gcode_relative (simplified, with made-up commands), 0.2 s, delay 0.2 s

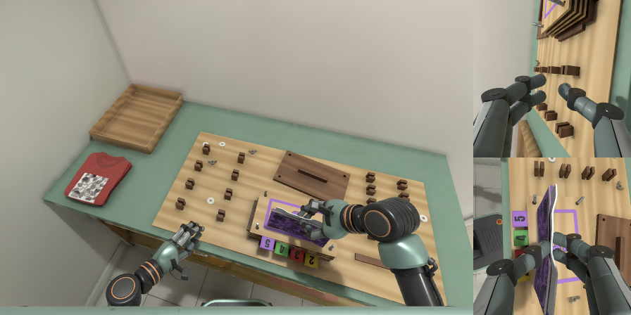R 353 -183 1034, 33 39 -86, 93 -30 22, 0, tips 0 -9 145, 12 7 146, -12 6 146. L 344 118 947, 73 -57 -38, -41 8 -91, 14, tips 0 16 146, 12 -16 147, -12 -15 146. Base. Head 0 54. Camera 120 1 1641, 58 0 -81, 0 -100 0

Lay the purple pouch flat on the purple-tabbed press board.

T1 G91 G1 X24.3 Y-7.4 Z-16.1 A1.9 B6.0 C0.0 S0.0
T2 G91 G1 X1.5 Y-0.4 Z-0.5
